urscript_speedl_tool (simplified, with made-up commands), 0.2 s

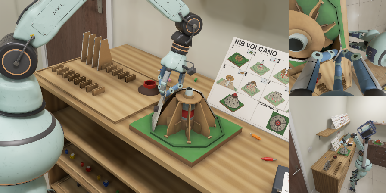R 86 603 1113, -28 94 -19, -96 -29 -2, 0, tips 0 -8 145, 4 5 145, -6 5 144. Base. Camera 1567, 1 49 87, 100 -3 0

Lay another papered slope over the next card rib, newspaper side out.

speedl(in_tool([0.000, 0.006, 0.001, 0.00, 0.00, 0.00]), a=5)
rq_move(236)
set_thumb([0.000, -0.128, 0.109])
set_index([0.124, 0.084, 0.175])
set_middle([-0.122, 0.080, 0.164])
set_base([0.000, 0.000, 0.00])
